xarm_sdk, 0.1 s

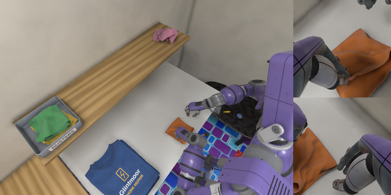R 387 -123 874, -3 7 -100, 92 40 0, 20, tips 15 30 125, 21 64 125, 4 64 125, -13 65 121. L 361 20 813, -1 -3 -100, -97 25 0, 0, tips 13 -43 124, 22 -49 125, 4 -48 126, -13 -47 121. Base. Camera 305 451 1826, 36 -42 -83, -76 -65 0
right.set_servo_cartesian([387.4, -122.6, 874.0, -180.0, -4.5, 113.5])
right.set_gripper_position(174)
right.move_thumb(15.4, 29.6, 124.8)
right.move_index(20.9, 64.5, 125.3)
right.move_middle(4.2, 64.1, 125.5)
right.move_ring(-12.7, 64.7, 121.3)
left.set_servo_cartesian([361.1, 20.2, 812.7, 180.0, -2.0, -104.2])
left.set_gripper_position(0)
left.move_thumb(13.4, -43.4, 123.9)
left.move_index(21.8, -48.9, 125.2)
left.move_middle(3.7, -47.8, 125.8)
left.move_ring(-12.8, -47.4, 121.4)
base.move(0.0, 0.0, 0.0)

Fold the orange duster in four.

right.set_servo_cartesian([387.4, -122.5, 874.0, -180.0, -4.5, 113.5])
right.move_thumb(15.5, 29.4, 124.8)
right.move_index(20.9, 64.6, 125.4)
right.move_middle(4.2, 63.9, 125.7)
right.move_ring(-12.7, 64.8, 121.3)
left.set_servo_cartesian([357.4, 24.5, 813.7, 180.0, -1.9, -104.2])
left.move_thumb(21.5, -84.2, 98.4)
left.move_index(17.5, -23.2, 110.9)
left.move_middle(5.5, -33.6, 117.3)
left.move_ring(-12.8, -47.8, 121.7)
base.move(0.1, -0.1, 0.0)
